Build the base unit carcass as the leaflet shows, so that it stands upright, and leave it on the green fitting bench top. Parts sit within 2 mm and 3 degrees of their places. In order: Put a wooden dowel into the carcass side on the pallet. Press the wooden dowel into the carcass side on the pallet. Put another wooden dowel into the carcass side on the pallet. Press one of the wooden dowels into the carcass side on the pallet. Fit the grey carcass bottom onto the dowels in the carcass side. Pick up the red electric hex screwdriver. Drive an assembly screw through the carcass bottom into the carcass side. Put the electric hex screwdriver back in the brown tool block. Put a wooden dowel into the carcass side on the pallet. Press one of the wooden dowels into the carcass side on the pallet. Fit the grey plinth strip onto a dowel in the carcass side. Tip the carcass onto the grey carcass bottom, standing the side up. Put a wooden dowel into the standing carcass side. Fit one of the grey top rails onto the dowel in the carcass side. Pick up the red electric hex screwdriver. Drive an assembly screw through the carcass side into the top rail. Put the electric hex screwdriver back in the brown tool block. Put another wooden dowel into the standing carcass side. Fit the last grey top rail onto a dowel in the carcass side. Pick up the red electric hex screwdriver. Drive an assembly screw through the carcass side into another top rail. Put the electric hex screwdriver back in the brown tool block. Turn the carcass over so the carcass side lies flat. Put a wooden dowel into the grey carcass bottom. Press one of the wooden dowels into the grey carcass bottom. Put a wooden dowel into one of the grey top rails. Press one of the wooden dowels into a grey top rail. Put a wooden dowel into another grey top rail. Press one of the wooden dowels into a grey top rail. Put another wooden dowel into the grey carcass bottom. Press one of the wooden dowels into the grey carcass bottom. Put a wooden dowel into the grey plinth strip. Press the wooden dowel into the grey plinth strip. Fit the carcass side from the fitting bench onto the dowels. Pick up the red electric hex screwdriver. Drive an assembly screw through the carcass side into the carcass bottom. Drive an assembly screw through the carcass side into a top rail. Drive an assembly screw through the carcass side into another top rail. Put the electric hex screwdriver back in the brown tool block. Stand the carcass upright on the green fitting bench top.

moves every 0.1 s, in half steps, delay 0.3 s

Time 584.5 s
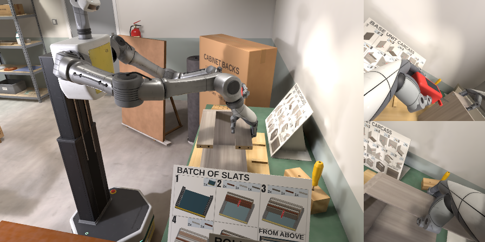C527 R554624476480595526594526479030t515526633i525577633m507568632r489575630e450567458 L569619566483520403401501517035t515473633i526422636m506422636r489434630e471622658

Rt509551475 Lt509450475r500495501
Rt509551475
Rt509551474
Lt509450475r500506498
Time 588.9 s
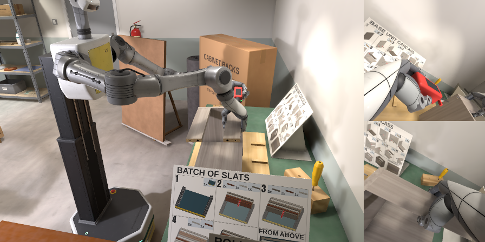C527 R544621481478596520592527472025t515530632i524575633m507566632r489573630e445563452 L568619566483520403401501517035t515473633i526422636m506422636r489432631e472621658

R510502497500502500500t508547477 Lt509450475r500494502
R510504495502502501500t508546477
R510504495502502501500t508547477
R510504495500502500500t508546477m499499500 Lt509450475r500504499
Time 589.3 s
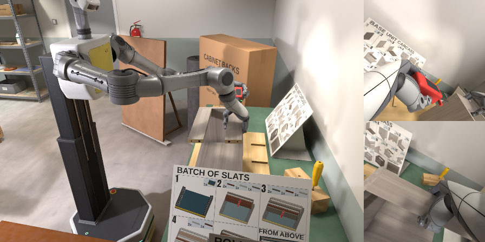C527 R546622480475595521591530473025t515530632i524575633m507566632r489573630e447564455 L568619566483520403401501517035t515473633i526422636m506422636r489436630e472621658

R508502497500502500500t508547477 Lt509450475r500507498
R505500498500502500500t508546477 Lt509450475r500505499
R503500499t508547477 Lt509450475r500496501
Rt508546477
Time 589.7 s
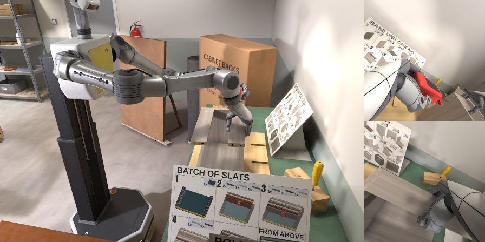C527 R549624479471593523590534474025t515530632i524575633m506566632r489573630e451565459 L568619566483520403401501517035t515473633i526422636m506422636r489434630e472621658

R497494501t508546477
Rt508546477 Lt510450475r500502499
Rt508546477 Lt510450475r500505498
Rt507546477
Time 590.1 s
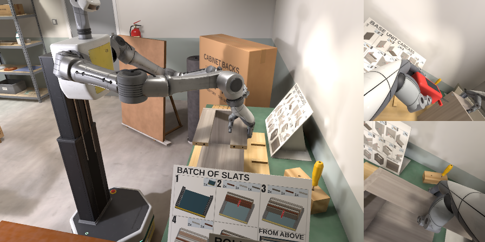C527 R550625478470592524590536474025t515530632i524575633m506566632r489573630e452566461 L568619566483520403401501517035t515473633i526422636m506422636r489432631e472621658

Rt507546477
R497492501t507546477 Lt510450475r500499501
R499490502t507546477
Rt507546477 Lt510450475r500497501
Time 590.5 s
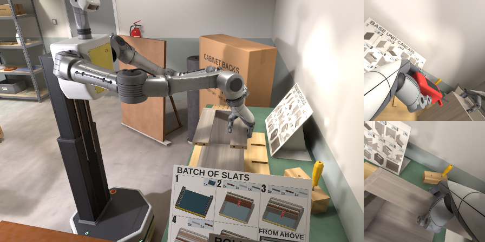C527 R550625478470592524590536474025t515530632i524575633m506566632r489573630e452566461 L568619566483520403401501517035t515473633i526422636m506422636r489437629e472621658

Rt507546477 Lt510450475r500496501
Rt507546477
Rt506544479i498475493 Lt510450475r500502499
Rt503523493i499488498r500497499 Lt510450475r500505498
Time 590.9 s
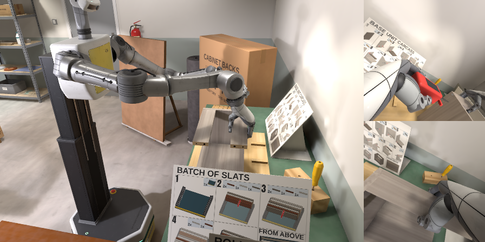C527 R550625478470592524590536474025t515530632i524575633m506566632r489573630e452565461 L568619566483520403401501517035t515473633i526422636m506422636r489435630e472621658

Rt500499500i500499500m500501500r500500501
Ri500501500r500501500
Rr500501500 Lt510450475r500498501
R496494500t500502499m500501500
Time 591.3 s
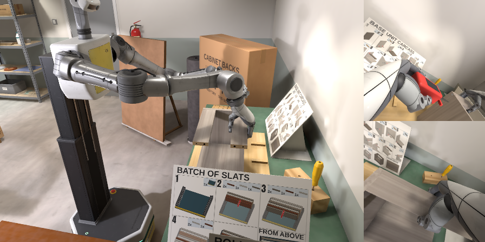C527 R550625478470592524590536474026t515529632i524576633m506566632r489573629e452565461 L568619566483520403401501517035t515473633i526422636m506422636r489436629e472621658

Rt500501500i499500500m500502500r500501500
Rt499496500i500504501m500507501r500505500
Rt498490501i500512502m500516502r500511501
Rt498486501i500517502m500517502r500515501
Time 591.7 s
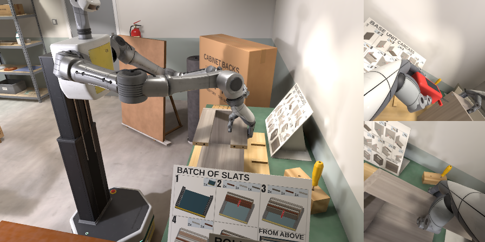C527 R550625478471593524590535473031t515526632i525578633m506568633r489576630e452565461 L568619566483520403401501517035t515473633i526422636m506422636r489435630e472621658

Rt498487501i500521501m500516502r500517500
Rt498489500i500513500m500513501r500512500
Rt498490500i500508500m500512500r500509500 L498496499
Ri500502500r500503501
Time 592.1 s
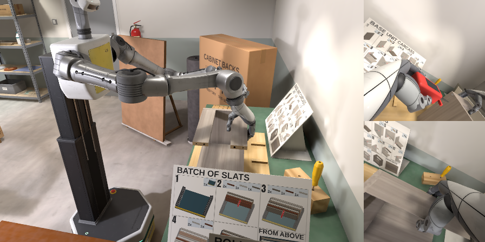C527 R550624478472593524590534473058t513515634i524593636m506584635r489589631e452565460 L568619566483520403401501517035t515473633i526422636m506422636r489435630e472621658

Ri501500500
Rt500499500i500498500
Ri500497500
Ri500497500
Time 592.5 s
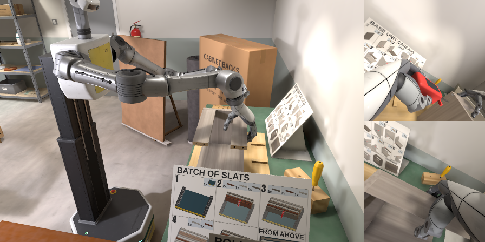C527 R550625478472593524590534473082t511503634i524604636m506598635r489600631e452565461 L569619566483520403401501517035t515473633i526422636m506422636r489435630e472621658

Ri500497500
hold
hold
Ri500499500
hold
R493498502
R493500502
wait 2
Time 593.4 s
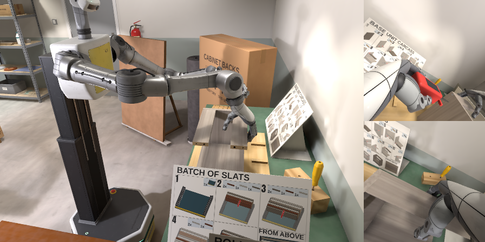C527 R550624478472593523590534473079t511503634i525599635m506598635r489599632e451565460 L569619566483520403401501517035t515473633i526422636m506422636r489435630e472621658

R497498501 L498496499
R507496498 L504492489502500501500
R517496494501500498500 L512486479503500499500
R511494494499498491500 L516486474505500498500
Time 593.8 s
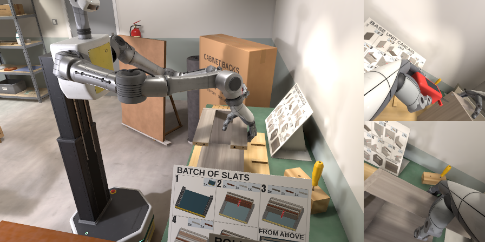C527 R550625478472593523590534473079t511503634i525599635m506598635r489599632e451566460 L569619566483520403401501517035t515473633i526422636m506422636r489435630e472621658

R499490497499498485500 L516488474
R491488495501498481500 L511484478503498499500
R489490496501498481500 L505484482503498499500
R490488498501498481500 L501492492
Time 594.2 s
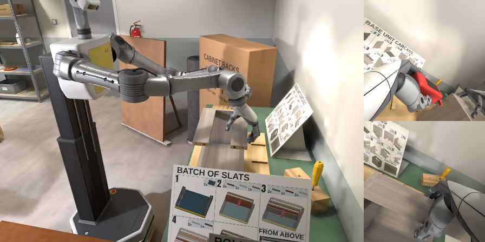C527 R553624477475594523592530474079t511503634i525599635m506598635r489599632e451566460 L572618562483523404402501518035t515473633i526422636m506422636r489435630e476618653

R492490499501498481500e475506475
R494490500501498481500e476504478 L497496501500500500500
R492490499501498481500
R491490496501498481500
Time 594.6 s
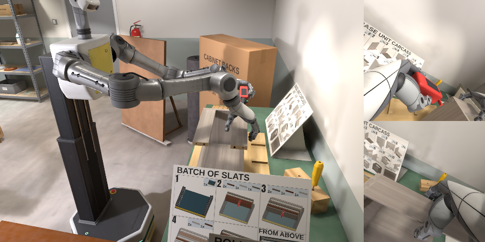C527 R553622476489597523595517475079t511503634i525599635m506598635r489599632e444567452 L574616558484524404401501517035t515473633i526422636m506422636r489435630e477616651

R491492496500498483500
R493492497500498483500
R494494498501498486500
R494494500502498490500
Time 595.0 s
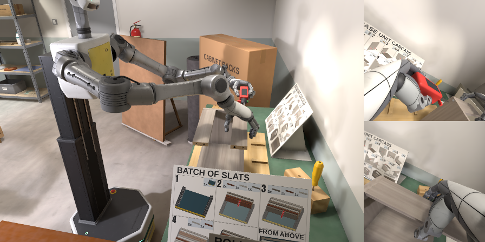C527 R552621475502597523597503477079t511503634i525599635m506598635r489599632e438569446 L574616558484524404401501517035t515473633i526422636m506422636r489435630e477615650

R495496502501500496500
R497498501
hold
hold
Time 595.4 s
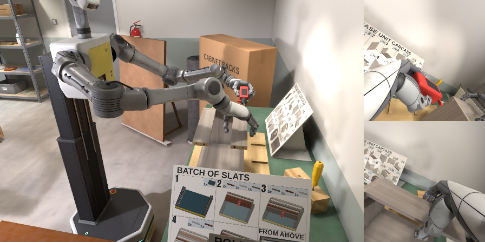C527 R552620475511597524597494478079t511503634i525599635m506598635r489599632e434570443 L574616558484524404401501517035t515473633i526422636m506422636r489435630e477615650

hold
Rt501504500i500497500m500496500r500497500
Rt501505500i500495500m500495500r500496500
Rt501505500m500495500
Rt501505500i500495500m500495500r500496500
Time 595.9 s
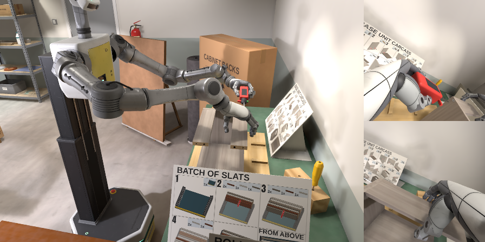C527 R552620475511597524597495478079t511503634i525599635m506598635r489599632e434570443 L574616558484524404401501517035t515473633i526422636m506422636r489435630e477615650

Rt501505500i500495500m500495500r500496500
Rt501505500i500495500m500495500r500496500
Rt501505500i500495500m500495500r500495500
Rt501504500i500495500m501500500r500495500
